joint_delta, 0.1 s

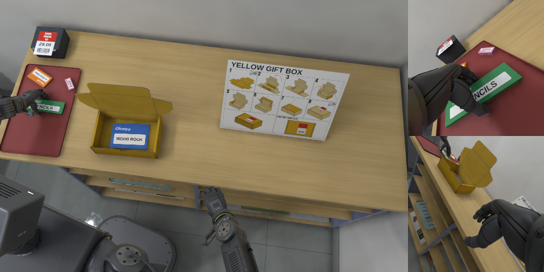R joints 45 100 -86 127 126 -10 -64, 343 -309 137, 15 15 -98, 69 69 21, 44, tips 12 11 104, 17 67 106, 3 68 106, -11 68 102, -24 69 91. L joints 46 78 -89 88 30 -15 77, 461 471 17, 7 -12 -99, -97 -26 -3, 64, tips 11 -1 105, 18 -78 105, 3 -79 105, -10 -79 102, -23 -80 90. Torso joints 840. Base. Camera 147 -372 1303, 33 14 -93, 40 -92 0

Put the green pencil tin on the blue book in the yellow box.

R497500504501495500506501t500500500i500501500r500500500 L491497507496483502515501t502499499i500502500m500503500r500503500l500502501 B500500500
